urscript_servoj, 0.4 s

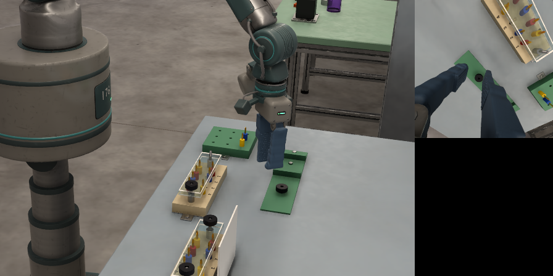R joints 29 55 82 0 43 -55, 594 -316 94, 1 -1 -100, -43 90 -1, 33. Torso joints 313. Camera 601 -1638 752, -9 90 -43, 99 11 3
servoj([0.5109, 0.9574, 1.4288, -0.0034, 0.7441, -0.9543])
rq_move(161)
set_torso([0.313])

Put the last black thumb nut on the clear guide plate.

servoj([0.4764, 1.0084, 1.3731, 0.0048, 0.7488, -1.6458])
